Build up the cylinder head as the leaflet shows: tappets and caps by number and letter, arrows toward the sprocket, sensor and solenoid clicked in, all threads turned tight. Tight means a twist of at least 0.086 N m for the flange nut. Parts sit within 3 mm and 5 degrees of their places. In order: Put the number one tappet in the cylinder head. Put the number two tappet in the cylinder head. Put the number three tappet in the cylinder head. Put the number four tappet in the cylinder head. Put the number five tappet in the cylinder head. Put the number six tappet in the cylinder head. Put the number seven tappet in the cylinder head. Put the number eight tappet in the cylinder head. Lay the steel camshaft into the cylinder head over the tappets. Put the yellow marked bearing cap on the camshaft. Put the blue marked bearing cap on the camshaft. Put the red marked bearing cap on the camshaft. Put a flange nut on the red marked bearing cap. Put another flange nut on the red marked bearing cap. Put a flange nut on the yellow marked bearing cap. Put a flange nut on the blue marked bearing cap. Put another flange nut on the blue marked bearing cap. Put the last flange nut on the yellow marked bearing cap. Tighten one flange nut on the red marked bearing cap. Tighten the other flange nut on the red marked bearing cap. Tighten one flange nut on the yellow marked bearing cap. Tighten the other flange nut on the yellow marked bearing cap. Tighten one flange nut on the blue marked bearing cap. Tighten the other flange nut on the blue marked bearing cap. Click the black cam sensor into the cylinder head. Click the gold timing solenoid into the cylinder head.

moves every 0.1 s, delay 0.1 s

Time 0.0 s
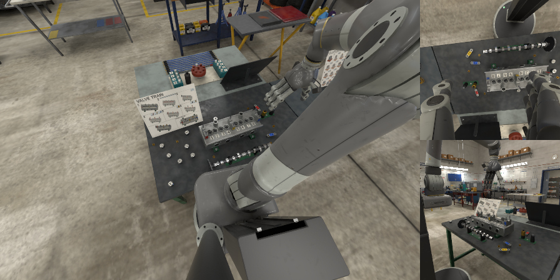C561 R593624376500600500402500480152t500408676i530590678m500590678r470590678e557522290 E488562

hold
Ri500503499r500503499
Ri500513494r500513494
Ri500520490r500520490
Ri500528482r500528482
Ri500522485r500522485
Ri500515489r500515489
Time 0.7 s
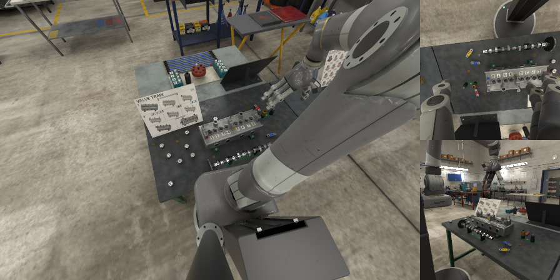C561 R593624376500600500402500480152t500407676i530614666m500590678r470614666e557522290 E488562

Ri500507494r500507494
hold
Rt500501500m500499500
Rt500509500m500491500
R500499500t500512500m500488500
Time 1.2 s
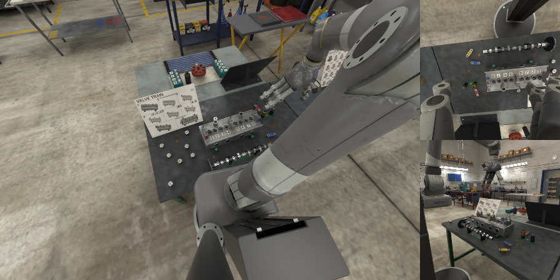C561 R593624376500600500402500480152t500408676i530621660m500589678r470621660e557522290 E488562

Rt500511500m500489500
Rt500509499m500490499
Rt500508499m500489499
Rt500507499m500489499
Rt500506500m500488500
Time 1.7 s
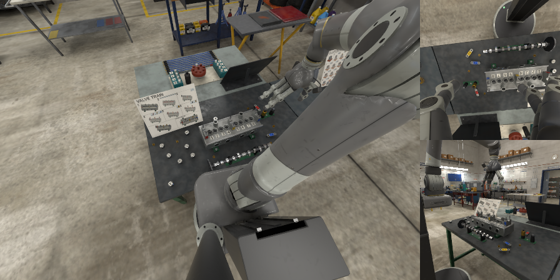C561 R593624376500600500402500480123t500424676i530621661m500570678r470621661e557522290 E488562

Rt500507500m500487500
Rt500508500m500487500
Rt500509500m500487500
Rt500509500m500488500
Rt500509500m500488500 B496500501
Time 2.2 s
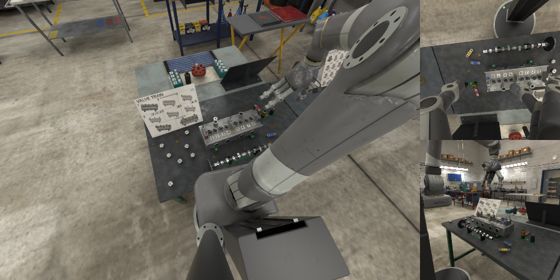C561 R593624376500600500402500480094t500434676i530621661m500551678r470621661e557522290 E488562

Rt500509500m500488500 B485500506
Rt500510500m500488500 B470500512
Rt500510500m500489500 B459499515
Rt500510500m500495500 B459499516
Rt500511500m500496500 B468500511
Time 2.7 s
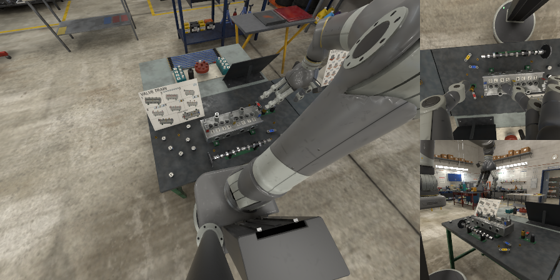C561 R593623376500600500402500480065t500447676i530621661m500534678r470621661e557522293 E488562

Rt500512500 B484500505
Rt500512500
Rt500512500
Rt500504499i500503497m500492499r500503497
Rt500502499i500504496m500499500r500504496
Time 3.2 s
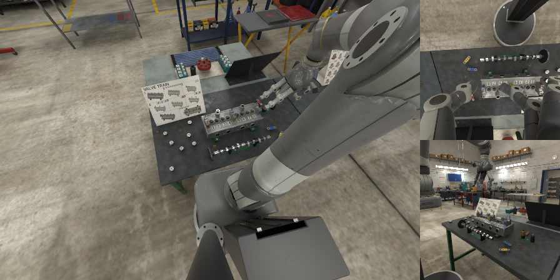C561 R593624375500600500402500479046t500462676i530621661m500532678r470621661e557521289 E488562

Rt500504499i500504496m500497499r500504496
Rt500503500i500503497m500503500r500503497
Rm500503501
Ri500503497m500503501r500503497
Ri500503497r500503497
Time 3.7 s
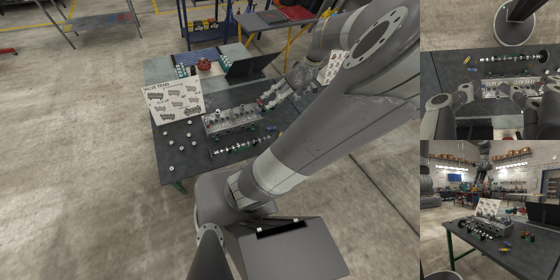C561 R593624376500600500402500480042t500465675i530619662m500531678r470619662e557522290 E488562

Ri500503497r500503497
Ri500503497r500503497 E487494
Ri500504497r500504497 E465484
E446475
E444474
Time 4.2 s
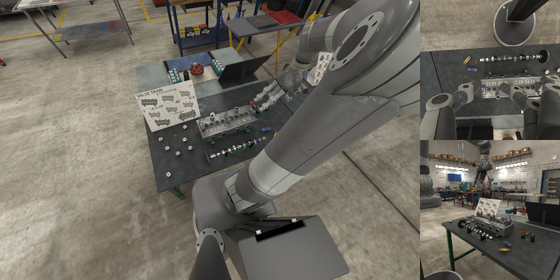C559 R582624382500600500404500472043t500466676i530617664m500531678r470617664e552522294 E483559

Ri500505496r500505496 E461482
Ri500505496r500505496
Ri500504496r500504496
hold
Ri500503497r500503497
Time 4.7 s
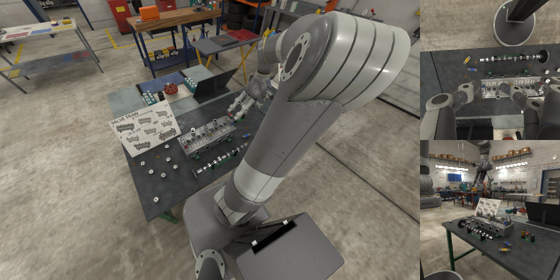C554 R556625392500600500410500456043t500466676i530622659m500531678r470622659e542523300 E474555

Ri500503497r500503497
hold
R499500500
R495500499500501500500
R489502498500502500500i500503497r500503497
R475511497500504500500
R462521495500507500500
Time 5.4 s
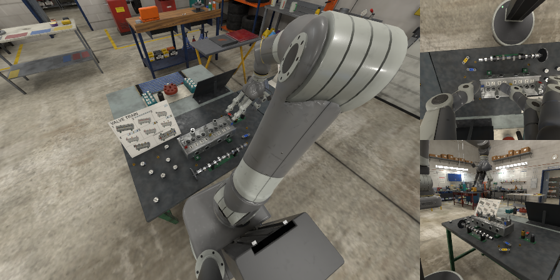C554 R552626392500600500409500458043t500466676i530620661m500531678r470620661e541523300 E474555

R453528493500509500500i500503497r500503497
R448530492500509500500
R447531492500509500500i500503497r500503497
R447531492501509500500i500503497r500503497
R446532492501509501500i500503497r500503497
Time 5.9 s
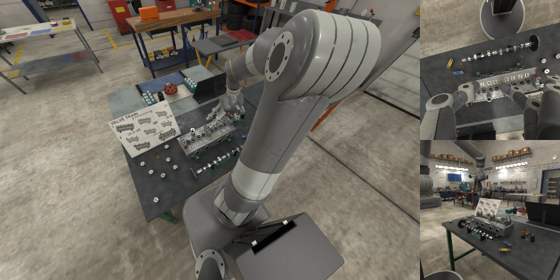C554 R525643388501600500403501474043t500466676i530618663m500531678r470618663e537523303 E474555

R446531492500509501500i500503497r500503497
R447531493500509501500i500504496r500504496
R447531493501510501500e495511529
R447531493501510501500i500506495r500506495
R447531492500509501500
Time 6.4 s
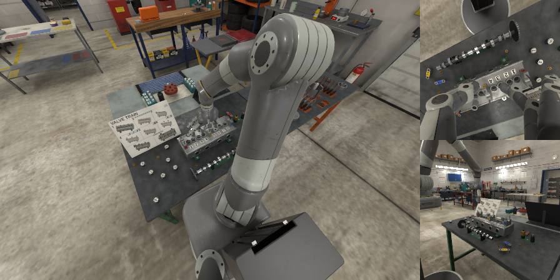C554 R495660383501600500400501493043t500466676i530615665m500531678r470615665e534527316 E474555

R446532492500509501500
R446533493501509501500i500505496r500505496
R448533493501509501500i500505496r500505496
R449534493501509500500i500505496r500505496
R450536494501510500500i500504496r500504496
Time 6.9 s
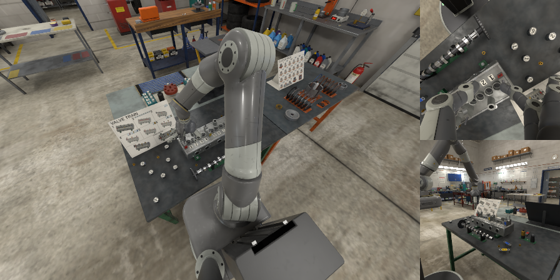C554 R466679379501600499401501511043t500466676i530621660m500531678r470621660e521537335 E474555

R451538493501510501500i500503497r500503497
R452539493501509501500
R454540494501509501500
R455542495501509501500
R457542495501509501500e460536513
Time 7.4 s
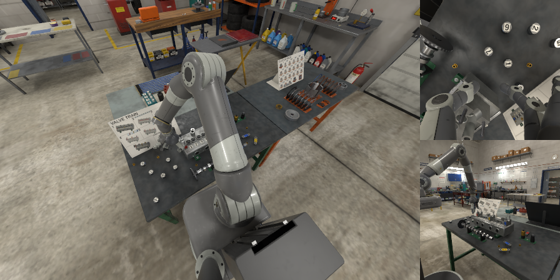C554 R439700375501600499405501530043t500466676i530624657m500531678r470624657e497552347 E474555

R463537496501508501500
R472531497501506501500
R485523499501503501500
R494514500
R499506502
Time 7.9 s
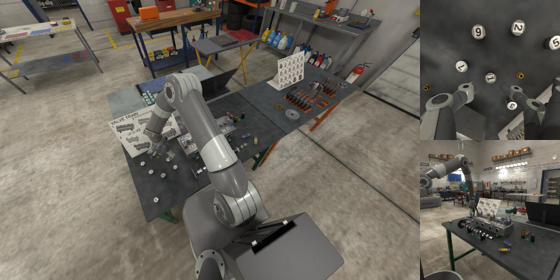C554 R424718372501600499408501540043t500466676i530624657m500531678r470624657e480569352 E474555

R501502502
hold
hold
R500500500
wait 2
R500506500
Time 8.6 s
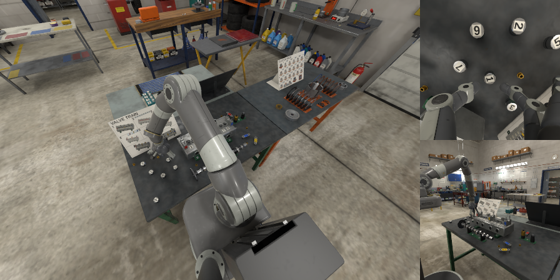C554 R424719373500600500408500540043t500466676i530624657m500531678r470624657e479570352 E474555

R500513500
R499519500
R499520499
R500516499
R500511500
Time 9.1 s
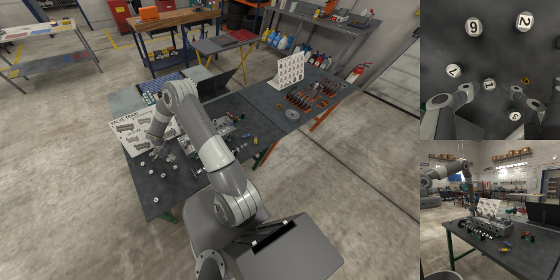C554 R424727372500600500408500540043t500466676i530624657m500531678r470624657e476576353 E474555

R501506500
hold
hold
Rt500503500m500496500
Rt500511500m500495500
Rm500495500
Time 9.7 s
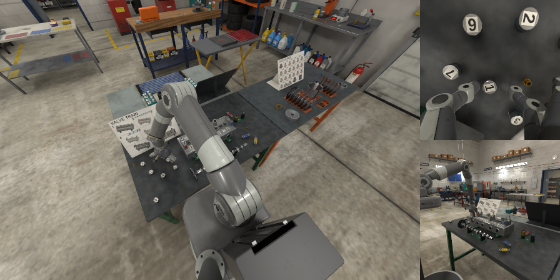C554 R424730373500600500408500540040t500467675i530624657m500530678r470624657e475578354 E474555

R500500500t500504500m500495500
Rt500504500m500495500
Rt500501500m500497499
Rt500506498i500496504m500492497r500496504
Rt500509497i500493506m500487495r500493506
Rt500510497i500493506m500486496r500493506
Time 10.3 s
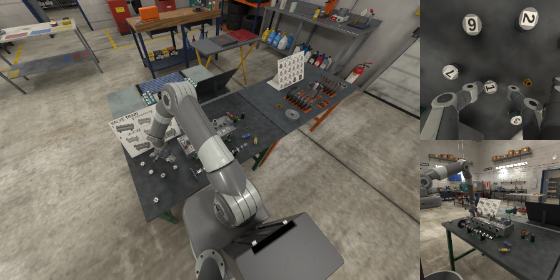C554 R424730373500600500408500540028t500474676i530623658m500525678r470623658e475578354 E474555

Ri500492506m500486496r500492506
Ri500492506r500492506
Ri500492506r500492506
Ri500492505r500492505
R500499500i500492505r500492505
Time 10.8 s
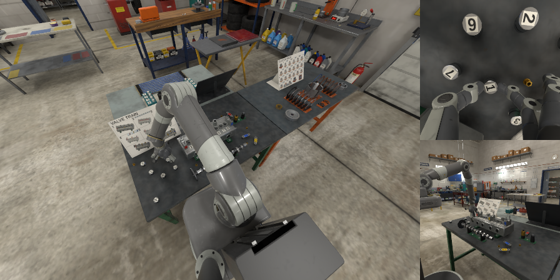C554 R424730373500600500408500540027t500475675i530611668m500525678r470611668e475578354 E474555

R500493500i500493505r500493504
R501484501500501500500i500492504r500492504
R507473504500503500500i500496502
R514464508500506500500i500500499r500494503
R521457513500510500500i500498501r500494503
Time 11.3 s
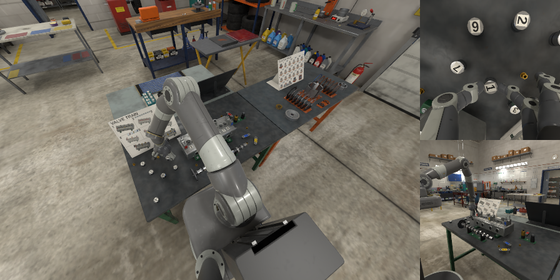C554 R426721374500600500410500543027t500475675i530601674m500525678r470600674e478572352 E474555

R527454516499513500500
R529454517499514500500i500495503
R530455518499515499500
R530455518499515499500
R530454519499514499500e531474486
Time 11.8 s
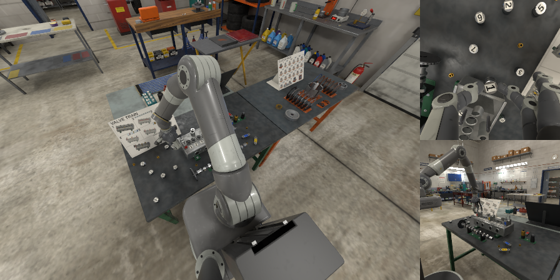C554 R441696383500600500424499564027t500475675i530597676m500525678r470595676e494554347 E474555

R530457519499514499500e529478486
R530464518499514500500
R531479519500512500500
R531495519500510499500
R522515514499507499500
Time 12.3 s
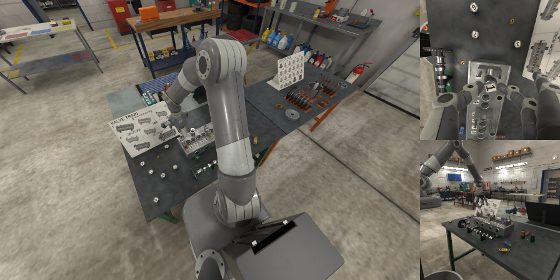C554 R458677393500600501442499581027t500475675i530597676m500525678r470595676e508542340 E474555

R512529508499504500500
R505536503
R502535500
R500526499
R499515500501500500500
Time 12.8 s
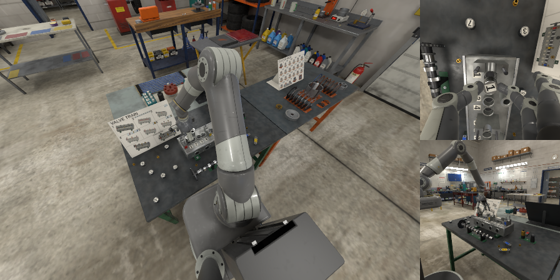C554 R463694396500600499446501584027t500475675i530597676m500525678r470595676e508550348 E474555

R500506500
hold
R500500500
hold
hold
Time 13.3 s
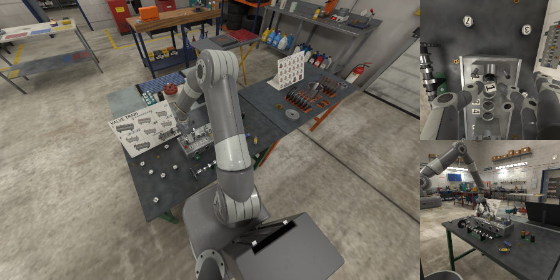C554 R462696396500600500446500584027t500475675i530597676m500525678r470595676e506552350 E474555

hold
R500503499
R500507498
R500509498
R500509499
R501509499
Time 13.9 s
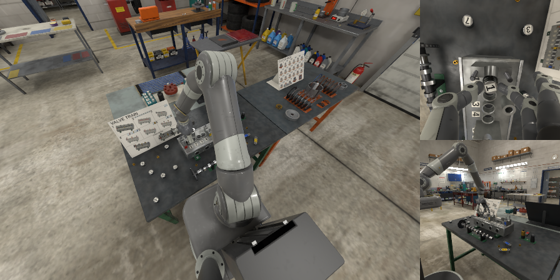C554 R462699396500600500446500584027t500475675i530597676m500525678r470595676e505553350 E474555

R500509500
R500506500
hold
hold
Rt500507498i500500499m500489497
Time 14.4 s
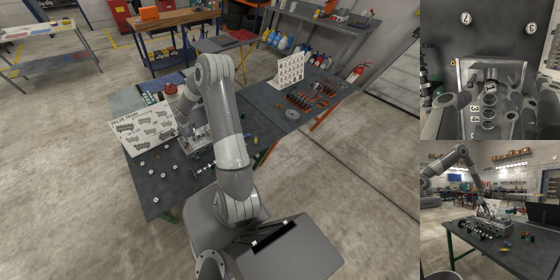C554 R463703396500600500446500584027t500475675i530597676m500525678r470595676e504555352 E474555

Rt500502499i500500499m500496499
Rt500499500i500501500m500501500
Rt500498500i500501500m500502500
Rt500497500m500503500
Rt500496500m500504500
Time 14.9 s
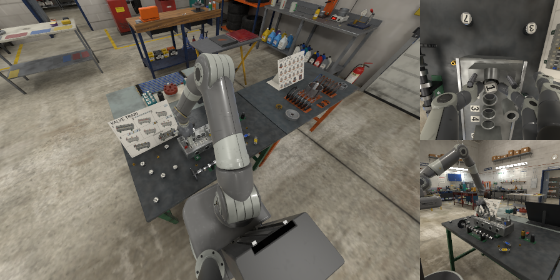C554 R463703396500600500446500584030t500474676i530598675m500527678r470595676e504555352 E474555

Rt500494500i500513492m500504500r500514492
Ri500520488m500502500r500519489
Ri500520487r500520488
Rt500498500i500514490r500517488
R500499500r500512491
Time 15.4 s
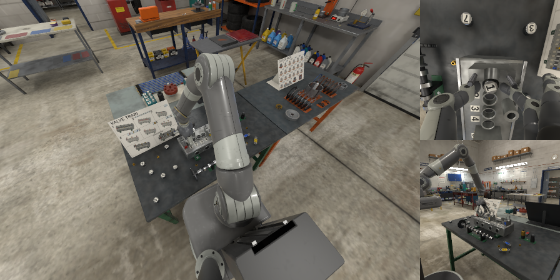C554 R463703396500600500446500584040t500468676i530615665m500531678r470612667e504555352 E474555

R500496500i500505496r500508493
R500492500i500505496
R500489500r500502498
R500488500i500503497
R500493500
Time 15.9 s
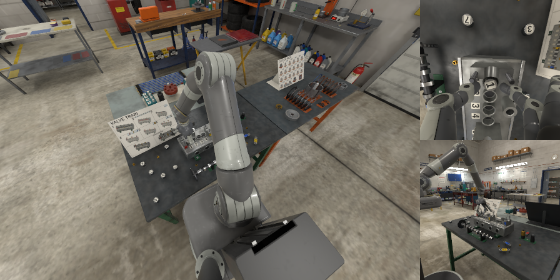C554 R463699396500600500446500584041t500467676i530623659m500531678r470624657e505553350 E474555

hold
R500500500
hold
R500498500
R500491500
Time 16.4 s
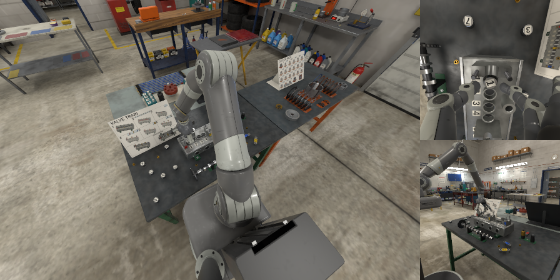C554 R463698396500600500446500584041t500467676i530625657m500531678r470625657e506552350 E474555

R499481500
R497466497500499500500
R492457493500497500500t500499500m500501500e509478480
R480464485500491499500
R467478477499486499500
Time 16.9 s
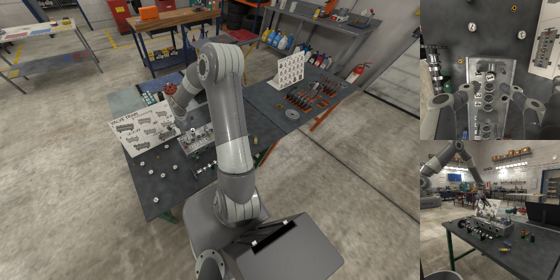C554 R461684394499600500445499583041t500467676i530625657m500531678r470625657e509545343 E474555

R456496470499482500500
R452510467500480500500
R454522467500479500500
R456530468500479500500
R457534469500480500500
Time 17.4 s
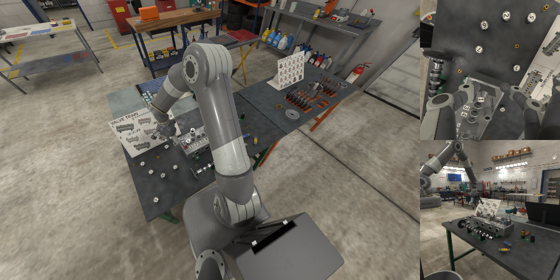C554 R438683378500600500420500559042t500466676i530625657m500532678r470625657e498545340 E474555

R457534470500480500500
R458533470500479501500e468527508
R458533470500479501500e468528505
R458532470500480501500e465530501
R460531471501481501500e466529498
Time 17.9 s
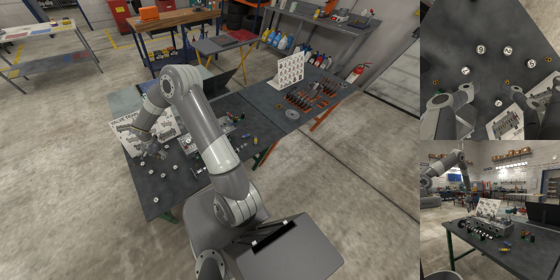C554 R414702361501600499403501523042t500466676i530625657m500532678r470625657e478560344 E474555

R466528475501484501500e471527497
R475524481500488501500e477523496
R486518490500493501500e486516498
R494513496
R499507499500499501500
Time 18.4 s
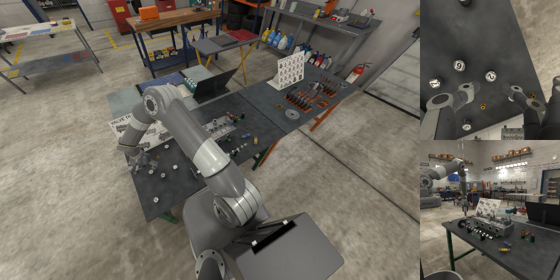C554 R398717349501600500400501496042t500466676i530625657m500532678r470625657e464574343 E474555

hold
R500500501
hold
hold
hold
R501507499
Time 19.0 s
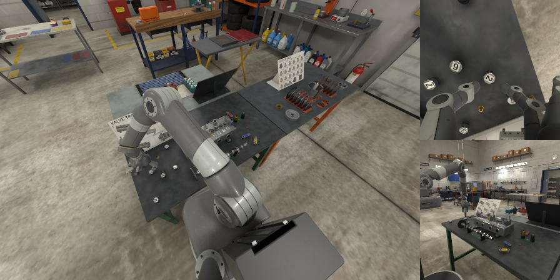C554 R398719349500600500400500495042t500466676i530625657m500532678r470625657e463576343 E474555

R501514499
R500519500
R499520500
R501517499
R501512500
